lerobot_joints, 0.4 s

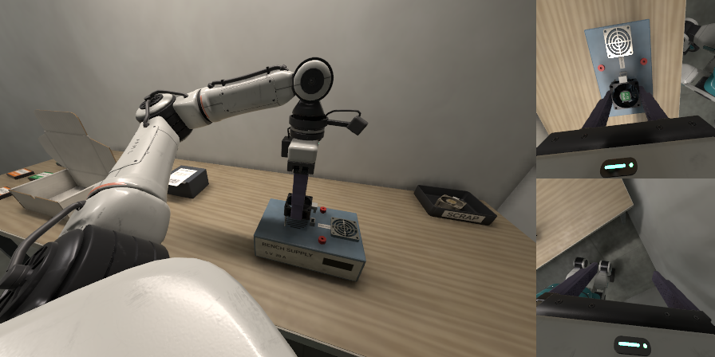R joints -15 142 39 82 -41 105 -155, 397 -314 306, 0 0 -100, 0 -100 0, 128. L joints 127 65 -102 113 112 -103 -2, 377 305 133, 0 0 -100, -78 -62 0, 59. Torso joints 206. Base. Head 54 30. Camera 123 74 400, 50 70 -50, 81 -58 0
{"right_j1.pos": -15.4, "right_j2.pos": 142.2, "right_j3.pos": 38.6, "right_j4.pos": 82.0, "right_j5.pos": -40.6, "right_j6.pos": 105.4, "right_j7.pos": -155.4, "right_grip.pos": 100, "left_j1.pos": 126.5, "left_j2.pos": 64.5, "left_j3.pos": -102.5, "left_j4.pos": 112.9, "left_j5.pos": 112.4, "left_j6.pos": -103.1, "left_j7.pos": -2.2, "left_grip.pos": 46, "t1.pos": 206.4, "forward.pos": 0.0, "left.pos": 0.0, "turn_left.pos": 0.0, "pan.pos": 54.5, "tilt.pos": 30.2}

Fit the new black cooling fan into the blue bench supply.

{"right_j1.pos": -15.4, "right_j2.pos": 142.2, "right_j3.pos": 38.6, "right_j4.pos": 82.0, "right_j5.pos": -40.6, "right_j6.pos": 105.4, "right_j7.pos": -155.4, "right_grip.pos": 100, "left_j1.pos": 124.6, "left_j2.pos": 65.5, "left_j3.pos": -103.0, "left_j4.pos": 114.6, "left_j5.pos": 110.6, "left_j6.pos": -101.2, "left_j7.pos": -2.0, "left_grip.pos": 42, "t1.pos": 206.4, "forward.pos": 0.1, "left.pos": -0.1, "turn_left.pos": 0.0, "pan.pos": 54.5, "tilt.pos": 30.2}
